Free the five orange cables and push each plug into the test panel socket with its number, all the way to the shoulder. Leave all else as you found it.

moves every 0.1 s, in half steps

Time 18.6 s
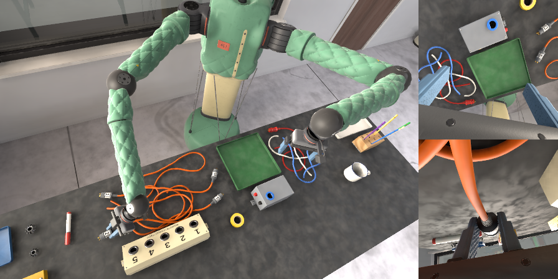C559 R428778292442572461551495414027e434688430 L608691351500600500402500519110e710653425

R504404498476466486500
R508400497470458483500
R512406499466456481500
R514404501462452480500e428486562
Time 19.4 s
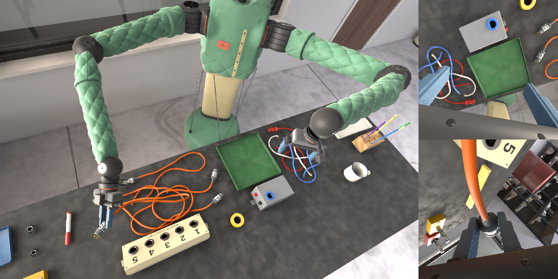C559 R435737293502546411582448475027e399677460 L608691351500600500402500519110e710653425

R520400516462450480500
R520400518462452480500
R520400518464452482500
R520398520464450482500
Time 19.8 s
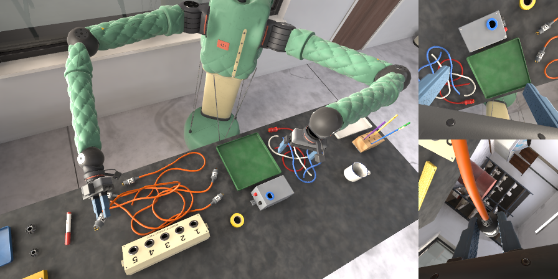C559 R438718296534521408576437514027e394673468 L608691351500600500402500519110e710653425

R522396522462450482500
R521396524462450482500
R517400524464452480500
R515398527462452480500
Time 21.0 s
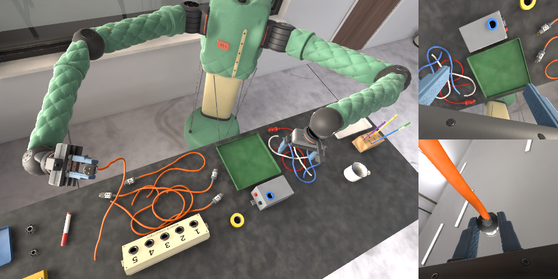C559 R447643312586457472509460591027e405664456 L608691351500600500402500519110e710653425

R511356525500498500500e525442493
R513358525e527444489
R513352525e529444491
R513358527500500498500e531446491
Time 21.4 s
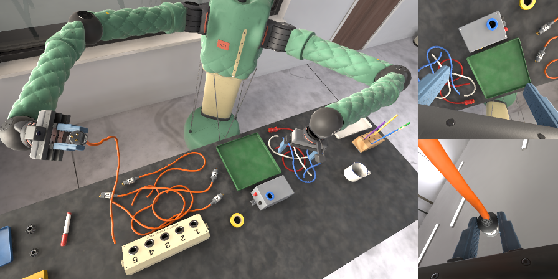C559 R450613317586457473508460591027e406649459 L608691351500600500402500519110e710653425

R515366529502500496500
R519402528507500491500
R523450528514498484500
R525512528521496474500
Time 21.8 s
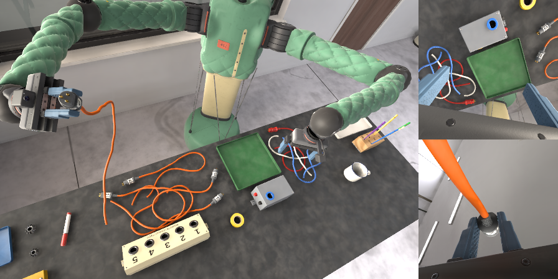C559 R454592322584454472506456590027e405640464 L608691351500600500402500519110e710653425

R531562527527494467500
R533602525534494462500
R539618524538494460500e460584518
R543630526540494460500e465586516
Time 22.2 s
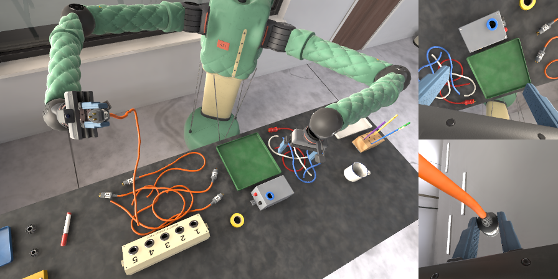C559 R462612327570440461486435575027e394655473 L608691351500600500402500519110e710653425

R545628527540492460500e475590507
R545630527540492462500e480590504
R545630523542494463500e486582503
R545632523544494463500e492572501
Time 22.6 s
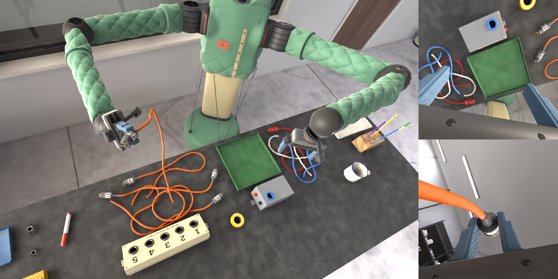C559 R470637331556436447465424554027e387673478 L608691351500600500402500519110e710653425

R545632523544492463500e498568496
R547634523544492463500e500562496
R542630520545494467500e505554489
R541630508547494467500e512554481
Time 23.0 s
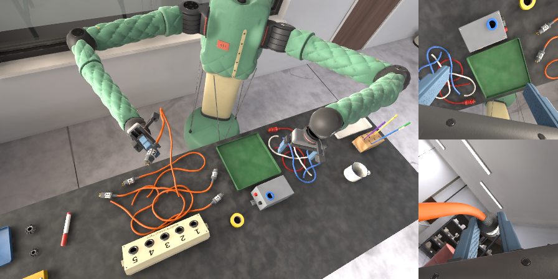C559 R480667336542444429441423526027e385686480 L608691351500600500402500519110e710654425

R541628492547492467500e519548470
R539624466547492467500e531542453
R534624444549492467500e540540442
R530614424547492469500e547530433
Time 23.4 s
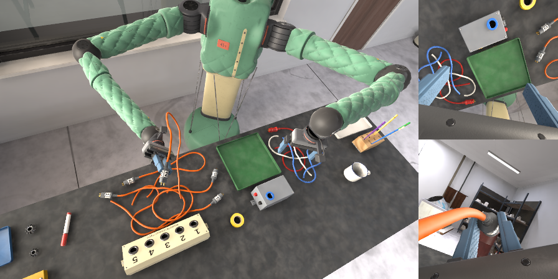C559 R489698329534465413420440493027e390695473 L608691351500600500402500519110e710653425

R529612415549492469500
R527612415549494469500
R526616419549494469500
R521622435549492471500e556538442
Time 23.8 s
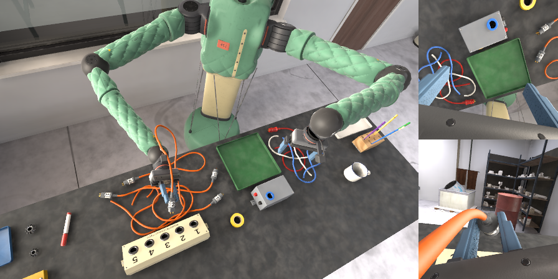C559 R495721312534486407411463473027e400702460 L608691351500600500402500519110e710653425

R515622454545492471500e549536453
R511620471540494476500
R505602485530496483500
R501574494521496488500
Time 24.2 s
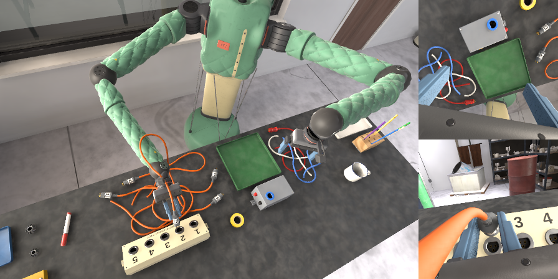C559 R498751302539510408408494461027e407709454 L608691351500600500402500519110e710653425

R500548498511498493500
R500520502
R498502502502500500500
hold
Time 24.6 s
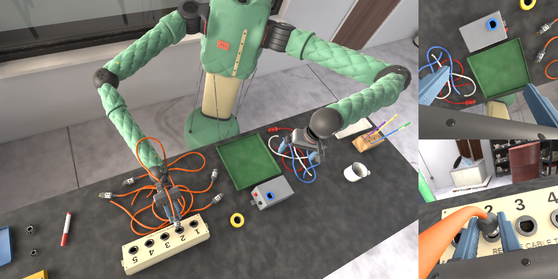C559 R499758302540514409409499459027e409713453 L608691351500600500402500519110e710653425

hold
hold
R500496502
R504500500
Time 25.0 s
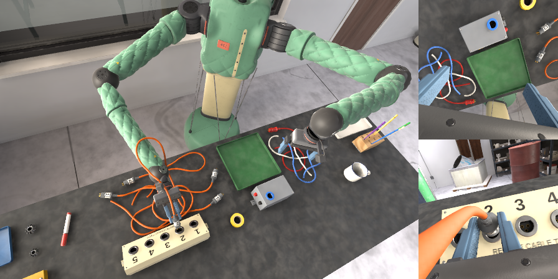C559 R499758302540514409409499459027e409713453 L608691351500600500402500519110e710653425

R508506497502502500500
R508508495
R504508496
R502510496
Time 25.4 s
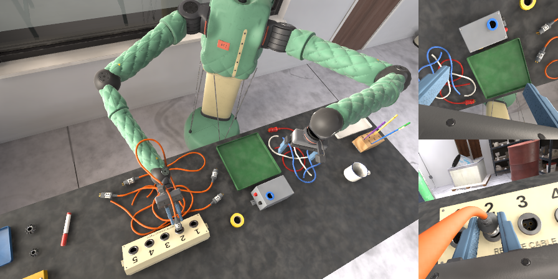C559 R500760300539514409408500460027e411713451 L608691351500600500402500519110e710653425

R501510494500502500500
R503512494
R503512492
R503510492
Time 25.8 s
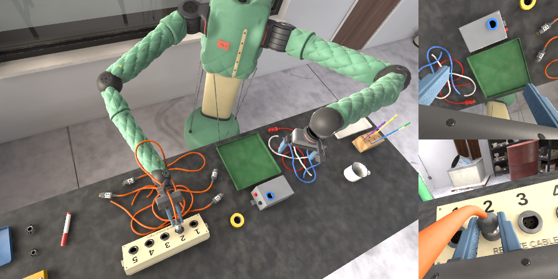C559 R501762299539514409408500461027e412716451 L608691351500600500402500519110e710653425

R505512491
R507514489
R507516487
R507514487
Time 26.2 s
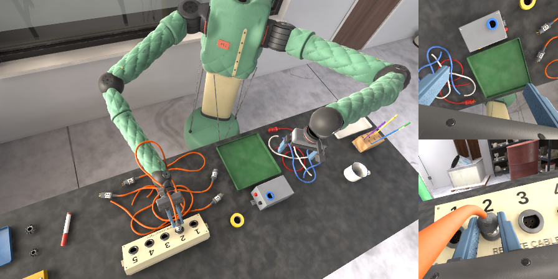C559 R501763298539514409408500461027e414718450 L608691351500600500402500519110e710653425

R507514489
R507516489
R507514489
R507514491
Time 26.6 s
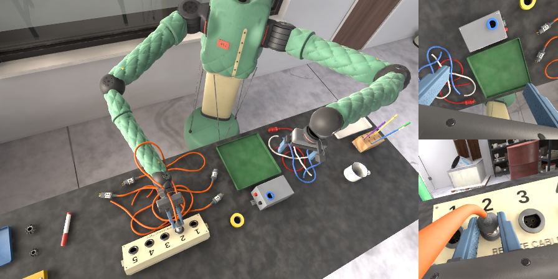C559 R501764297539513409408500461027e415720450 L608691351500600500402500519110e710653425

hold
R507512491
hold
hold
hold
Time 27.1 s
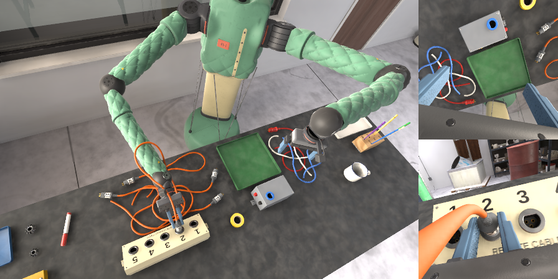C559 R501764297539513409408500461027e415721450 L608691351500600500402500519110e710653425

R504500500
R501490506
R501486506
hold
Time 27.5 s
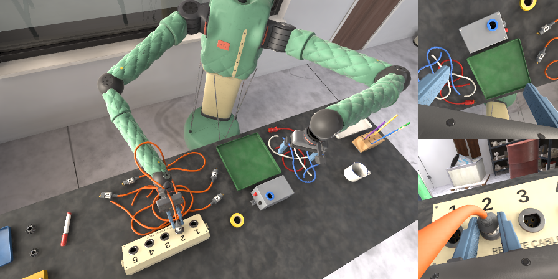C559 R501764297539515409408500461027e414717450 L608692350500600501402500519110e710653425

R503486506 L499492510
hold
R503486506498498500519
R502490504
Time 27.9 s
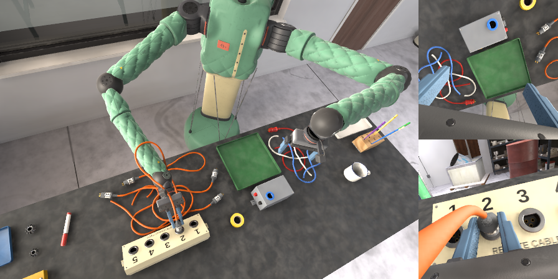C559 R501764297539515409408500461027e413716449 L608691351500600500402500519110e710653425

R502492502 L498496504
R500500502
R500500500
hold
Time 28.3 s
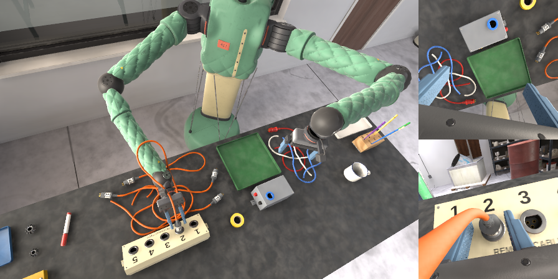C559 R502764297539515409408500460046e414718450 L608691351500600500402500519110e710653425

R498496504
R494488519
R485482534
R478478542496500504500
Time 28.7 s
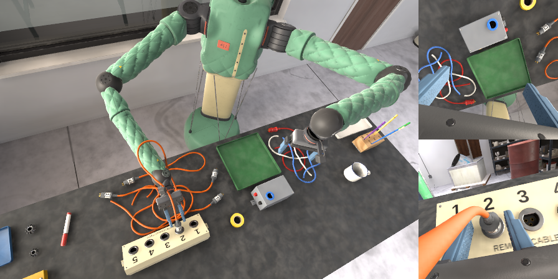C559 R500763300539515409408500460046e411716452 L608691351500600500402500519110e710653425

R477476545495500511500
R474474539490496523500
R473472533484494536500 L492498503500502500460
R474474523479492546500 L470504503500510500460
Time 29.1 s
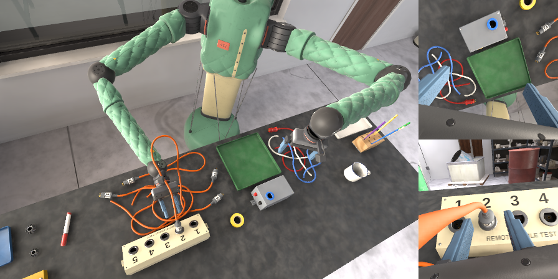C559 R495758309539514409411481459046e404707457 L608691351500600500402500520110e710653425

R473472513476490555500 L444510506500520500460
R473470509474490561500 L418516507500530500465e439494452
R473466511474490563510 L400518508500538500500
R475450513474490561500 L393518511498540500500
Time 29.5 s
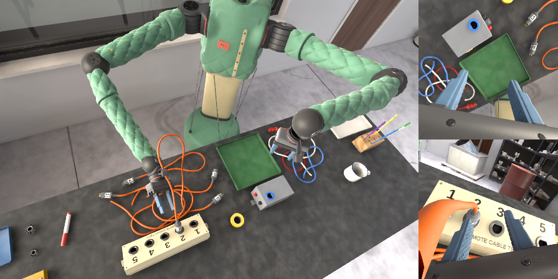C559 R490753310539514409428443460046e401693457 L595694352500600501407500536060e700652417

R477432512472490561500e507412491 L389522514498542500500e447510459
R483412514474492559500e511398493 L393520511500542500500e410504443
R485392514474492561500e514386499 L390520509500544500500e399508440
R485384514474490561500e513392505 L388522510500542500500e400510446
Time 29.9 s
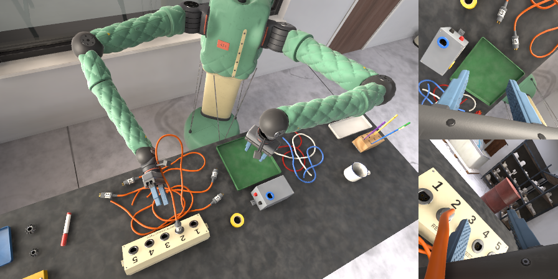C559 R485737313539514409465411471056e401668459 L571699353500600500423500564056e683652407

R485382514474490561500e508410515 L391522511500542500500
R485392512478492555500e502438518 L403518510500538500500
R489410511481494546500e499464514 L418514508498532502500
R495432509485494534500e499484508 L442510506498522502500
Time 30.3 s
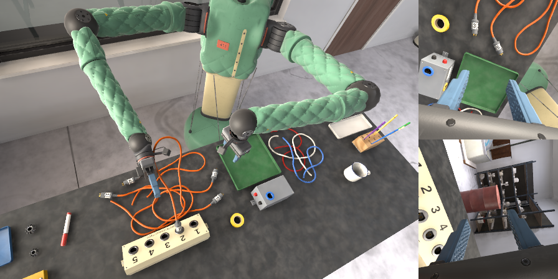C559 R481713315539514409512401490056e401650465 L546704355500600500448500585056e666653399

R499456506492496521500e502494500 L466506504500514500500
R502478504497498510500e505504491 L486502503
Re507512485
L504498502498500502500
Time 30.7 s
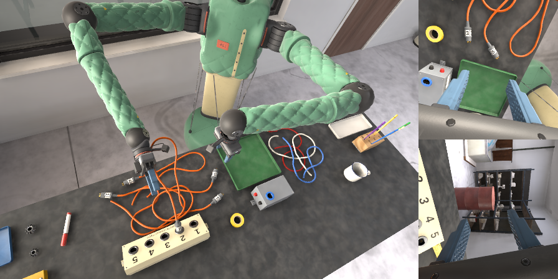C559 R481707316539515409522403494056e401646467 L541706356501600500453500588056e661653397

hold
R502496504 L502496502500500500500
hold
hold
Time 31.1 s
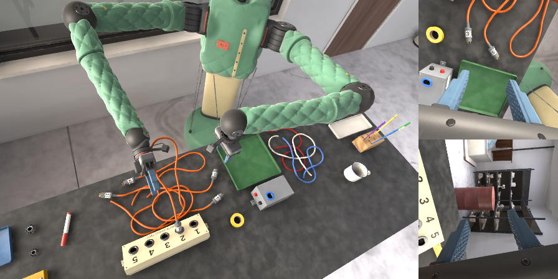C559 R481707316539515409521403494056e400647467 L541706356500600500453500588056e661653397

hold
R506496501 L506498503
R510496501 L509496505
hold
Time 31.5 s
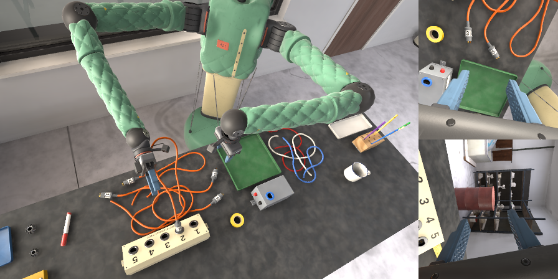C559 R481707316539515409521402494056e401646467 L542706356500600500453500588056e662653398

R506494501
L502496502
hold
hold
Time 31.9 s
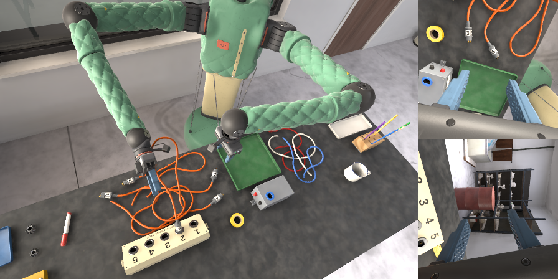C559 R481707316539515409521402494056e401646467 L542705356500600500453500588056e662653398

R507512511
R513536525
R516560537
R514572541e491562487
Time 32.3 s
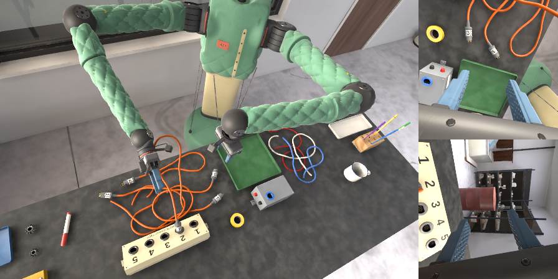C559 R484717321539515409521403494056e400649466 L542705356500600500453500588056e662653398

R515584545e481586492
R513582543e483588492
R509580543
R504580540
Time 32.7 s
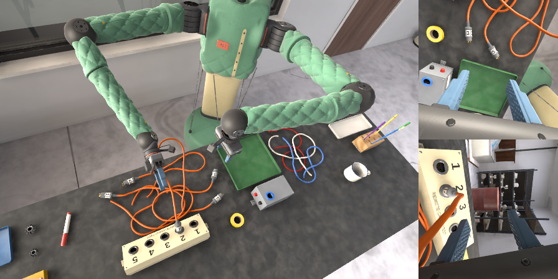C559 R485734329539515409521403493056e395664467 L542705356500600500453500588056e662653398

R504578538
R502578536
R496562535
R491538533
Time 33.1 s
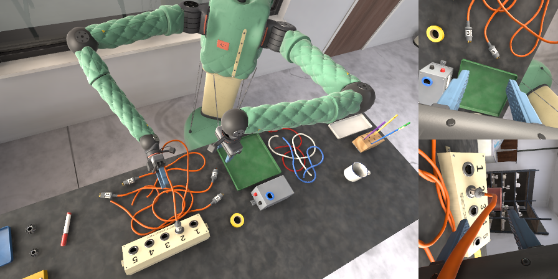C559 R484751337539514409521402494056e393675469 L542705356500600500453500588056e662653398

R487496526
R482462520e492484515
R483450514e495474513
R491458509e499484506
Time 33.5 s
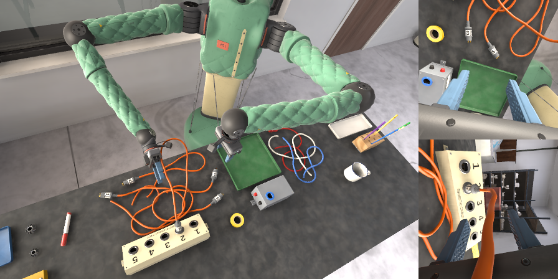C559 R481745341539514409521402494056e390671474 L542705356500600500453500588056e662654398

R496474502
R498488500
hold
hold
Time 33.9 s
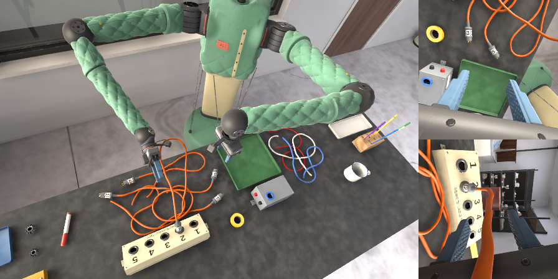C559 R480743341539515409521402493056e389670476 L542706356500600500453500588056e662654398

hold
hold
hold
R502494502
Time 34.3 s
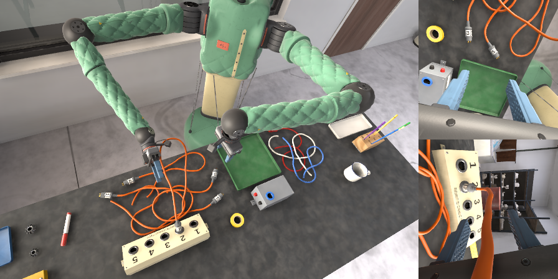C559 R480743341539515409521402494056e389670476 L542705356500600500453500588056e662654398

hold
hold
R482496500
R461496496
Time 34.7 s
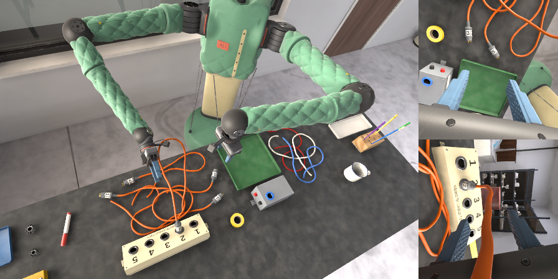C559 R476743341539515409521403494056e388670477 L542705356500600500453500588056e662654398

R449496493
R447496493
R455498495
R468496497
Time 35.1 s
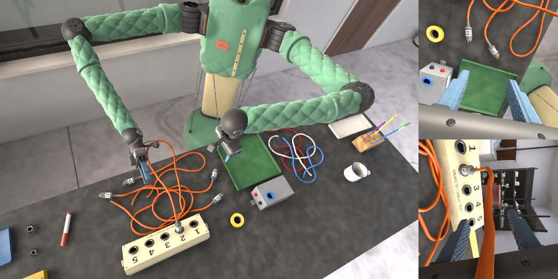C559 R467743339539515409521402493056e384674483 L542705356500600500453500588056e662654398

R486494497
R498496500
hold
hold
L482518504504486498489
